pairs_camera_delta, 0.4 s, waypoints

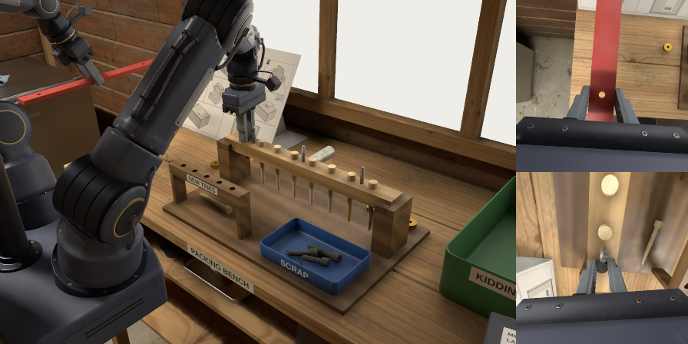R -28 -89 1203, 4 87 49, -55 42 -72, 16. L -422 -241 1294, 33 63 70, 72 31 -62, 36. Base. Camera 1492, -4 -87 -48

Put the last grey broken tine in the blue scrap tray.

R: position x=+0 y=-103 z=-70 rotation rx=-0.7 ry=-1.9 rz=-1.7 grip=-8 | L: position x=+0 y=+0 z=+0 grip=-12 | base forward=+0 left=+0 turn_left=+0.0
